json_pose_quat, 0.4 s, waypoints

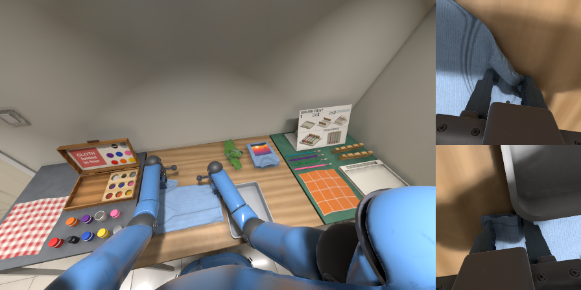R 503 -73 15, 0 0 -100, -100 -1 0, 41. L 595 233 15, 0 1 -100, 100 0 0, 41. Base. Camera 106 -15 845, 67 -12 -74, -18 -98 0
{"right": {"position": [0.503, -0.073, 0.015], "rotation": [0.000, -0.709, 0.705, -0.001], "gripper": 0.041}, "left": {"position": [0.595, 0.233, 0.015], "rotation": [0.004, -0.706, -0.708, -0.003], "gripper": 0.041}, "base": [0.000, 0.000, 0.000]}

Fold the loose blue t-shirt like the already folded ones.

{"right": {"position": [0.503, -0.074, 0.011], "gripper": 0.036}, "left": {"position": [0.595, 0.234, 0.011], "rotation": [0.003, -0.706, -0.708, -0.004], "gripper": 0.036}}
